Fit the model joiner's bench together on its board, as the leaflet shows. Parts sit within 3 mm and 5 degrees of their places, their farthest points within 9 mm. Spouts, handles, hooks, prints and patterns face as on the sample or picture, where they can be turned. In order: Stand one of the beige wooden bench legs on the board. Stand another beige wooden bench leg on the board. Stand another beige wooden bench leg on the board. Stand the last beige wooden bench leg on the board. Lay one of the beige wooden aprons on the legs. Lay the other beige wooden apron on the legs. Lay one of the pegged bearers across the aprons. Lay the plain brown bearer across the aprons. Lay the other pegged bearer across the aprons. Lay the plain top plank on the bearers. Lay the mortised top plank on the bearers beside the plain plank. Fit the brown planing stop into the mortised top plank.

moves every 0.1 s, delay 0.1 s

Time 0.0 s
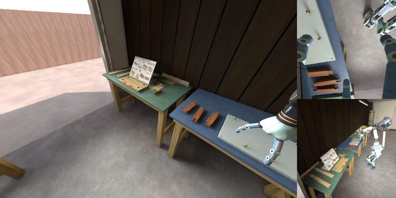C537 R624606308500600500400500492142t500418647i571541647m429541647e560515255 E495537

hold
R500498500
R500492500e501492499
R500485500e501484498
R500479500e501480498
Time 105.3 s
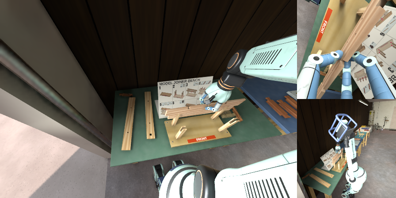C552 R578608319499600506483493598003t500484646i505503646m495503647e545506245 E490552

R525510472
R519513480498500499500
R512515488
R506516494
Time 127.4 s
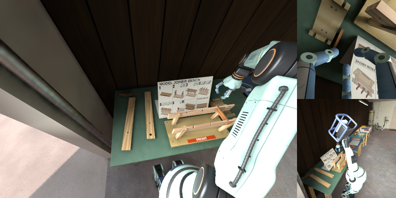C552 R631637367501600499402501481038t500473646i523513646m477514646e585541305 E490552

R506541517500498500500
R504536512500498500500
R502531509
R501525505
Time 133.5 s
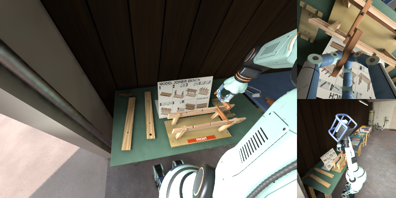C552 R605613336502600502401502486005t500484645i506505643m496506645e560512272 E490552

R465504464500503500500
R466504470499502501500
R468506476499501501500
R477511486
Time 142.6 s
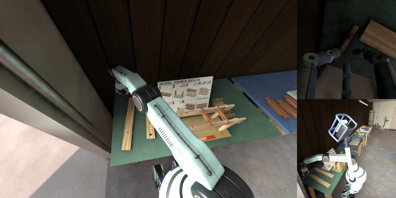C552 R448661396501599516493516402031t500476647i520511646m480512647e497586316 E490552

R501523505
R501522504
R500518503
R500513501
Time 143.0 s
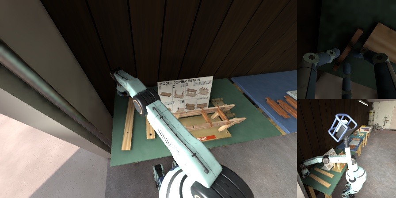C552 R448670398501599517493517402031t500476647i520511646m480512647e497594317 E490552

R500509501
R500504501
hold
hold
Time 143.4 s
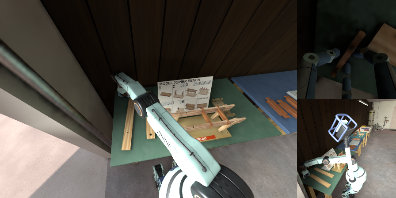C552 R448673398501599517493517402031t500476647i520511646m480512647e496597317 E490552

Rt500506500i496498500m504497500
hold
Rt500506500i496498500
Rt500506500i496498500m504497500
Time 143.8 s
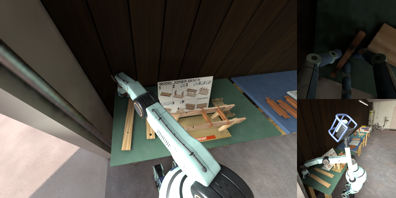C552 R448673398501598517493517402022t500482647i517510647m483510647e496597317 E490552

Rt500506500i496498500m504498500
Rt500501500i496498500m504497500
Ri495497500m505497500
Ri495496500m506496500
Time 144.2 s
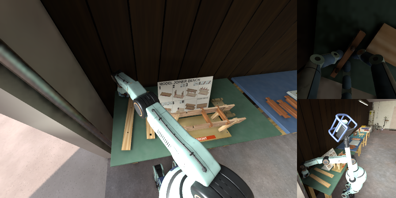C552 R448673398501598517493517402018t500483648i514509647m485509647e496597317 E490552

Ri495496499m501499499
Ri494496499
Ri494496499
Rt500508497i493495496m508495496
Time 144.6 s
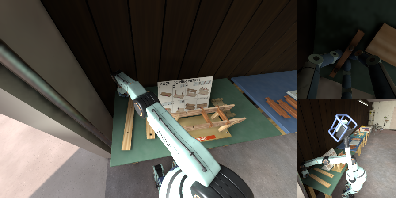C552 R448673398501598517493517402014t500482648i510507648m487508647e496597317 E490552

Rt500518491i481488486m521487488
Rt500528483i471482473m531482476
Rt500530481i471480472m529481474
Rt500529482m528481474
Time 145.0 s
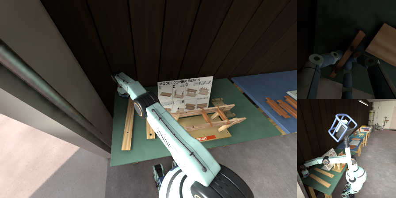C552 R448673398501598517493517402005t500484646i505506645m494506644e496597317 E490552

hold
hold
R500491500
R500481500500501500500
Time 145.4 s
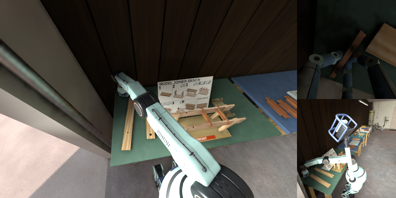C552 R448673398501598517493517402005t500485646i505506645m495506644e497597317 E490552

R504474496500503500500
R510472491500505501500
R518467483499508501500
R524466477498511501500
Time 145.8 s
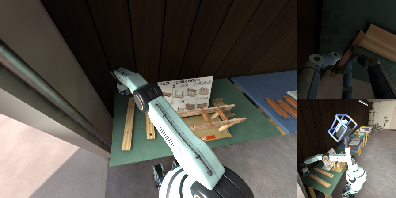C552 R452660394502599517486517403005t500485646i505506645m495506644e500575315 E490552

R527463474498513501500
R528464473498513501500
R529464472498513501500
R529465472498513501500
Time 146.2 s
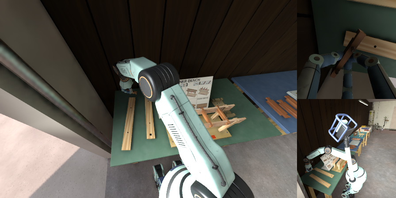C552 R464644383502599515467515407005t500485646i505506645m495506644e509548307 E490552

R530465472498513501500
R531466472498513501500
R532469471498514500500
R534471470497514500500
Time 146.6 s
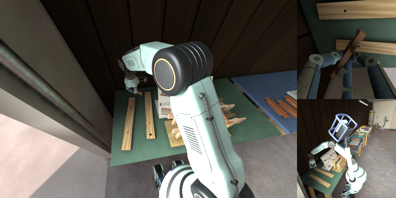C552 R476631372503599514451513414005t500485646i505506645m495506644e517534299 E490552

R535473470497513500500
R537477470498513500500
R539481469499514500500
R540485468498513501500
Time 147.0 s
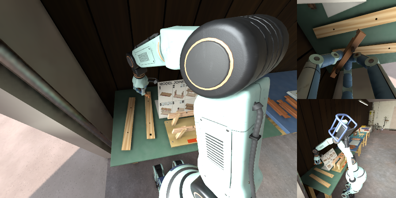C552 R492620358504599511434511426005t500485646i505506645m495506644e528521286 E490552

R541489468498513500500
R542493468498514500500
R543497470498513500500
R544500470498513500500
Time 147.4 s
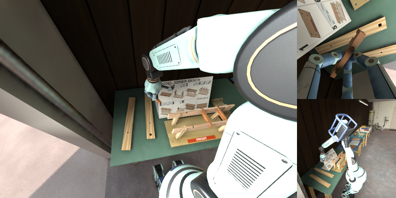C552 R509616344504600509420509440005t500485646i505506645m495506644e539512271 E490552

R544501470499514500500
R544500471499514500500
R546500473499513499500
R547500474498513499500
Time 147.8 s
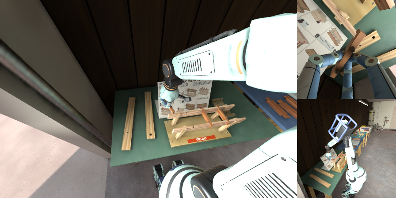C552 R529616331505600507410507458005t500485646i505506645m495506644e547507257 E490552

R546500476498513499500
R544501479499512499500
R540502482499511499500
R535504485499510499500
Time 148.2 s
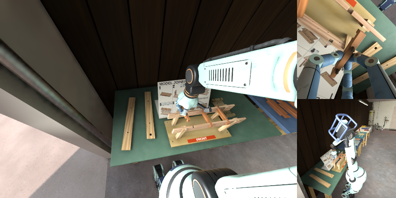C552 R548616320506600504403507475005t500485646i505506645m495506644e549506245 E490552

R527509490499507499500
R516513494500504499500
R508515497
R502514499
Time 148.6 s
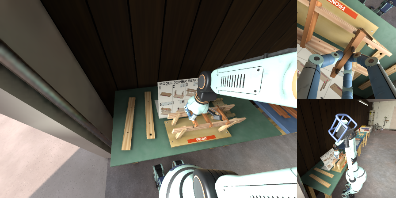C552 R558621316506600504401507484005t500485646i505506645m495506644e548506244 E490552

R500508500
hold
hold
R501502502499500502500
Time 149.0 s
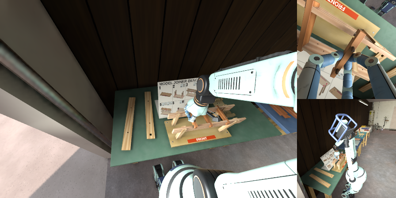C552 R558624316507600503402507484005t500485646i505506645m495506644e548506246 E490552

R501504503498500504500
R501506502498500503500
R500506500
R500506499
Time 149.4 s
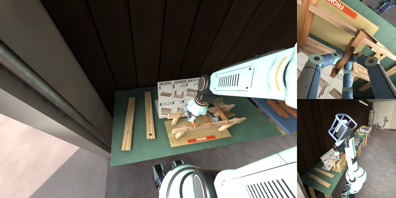C552 R559626316503600501401503484005t500485646i505506645m495507644e548506250 E490552

R500506499
R500507500
R500506500
R500506500
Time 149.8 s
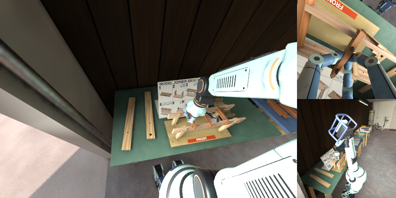C552 R559628316503600501401503484005t500485646i505506645m495507644e548506252 E490552

R500506500
R500505500
R500505500
R500506500
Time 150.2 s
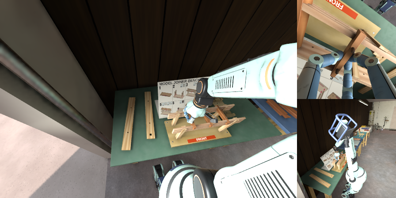C552 R559630316503600501401503484005t500485646i505507645m495507644e548507253 E490552

R500506499
hold
hold
hold
R500504500
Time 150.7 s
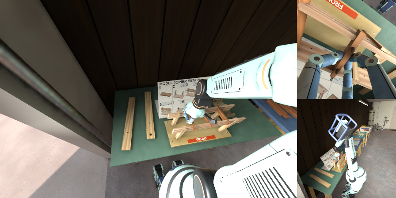C552 R559631316503600501401503484005t500485646i505507645m495507644e548507254 E490552

R500506500
R500505500
hold
Rt500527483
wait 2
R500502500
R499501500t500521488i478484481m521485482
R499500501t500507497i492494495m508494495
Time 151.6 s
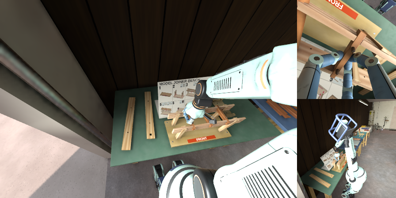C552 R559632316503600501401503484005t500485646i505507645m495507644e548507255 E490552

Rt500499500i501500500m499500500
Rt500497500i502502500m497502500
R500501500t500496500i504502500m496502500
Rt500494500i509504501m491503501
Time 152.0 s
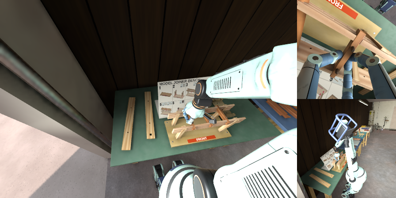C552 R558632316503600501401503484011t500482646i507508645m493508645e548507255 E490552

Rt500494500i510503501m491503502
Rt500499500m492502502
Ri505500500m495501501
Ri503500500
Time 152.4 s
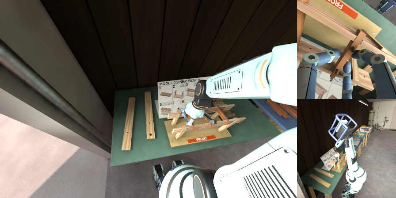C552 R558632316503600501401503484025t500477646i516511646m484511646e548507255 E490552

hold
hold
R499491500
R498482500t500494500i506503500m494503500
R491477501t500482500i516509500m484509500
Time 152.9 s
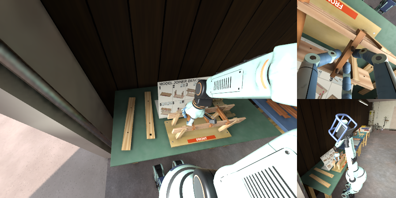C552 R558629316503600501401503484027t500479646i518511646m482511646e548506251 E490552

R482475502t500471500i526515500m474515500
R469477502499501500500t500472500i525514500m475514500
R458480503499502501500m482510500
R451484504499502501500
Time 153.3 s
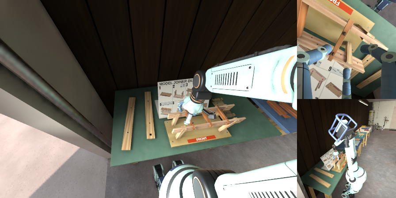C552 R548619317504600501401504485083t500449647i543525647m458525647e549506245 E490552

R448488504500502501500
R447495505500502502500
R447504507499502502500
R450516509499502501500
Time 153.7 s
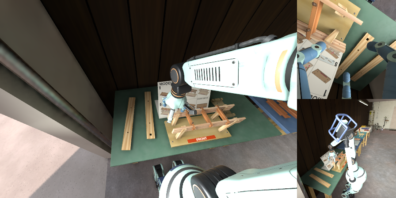C552 R528615319503600501401503488094t500445647i548527646m452528647e550506248 E490552

R453526511500503501500
R455531512
R456532512500502502500
R458533512500502502500
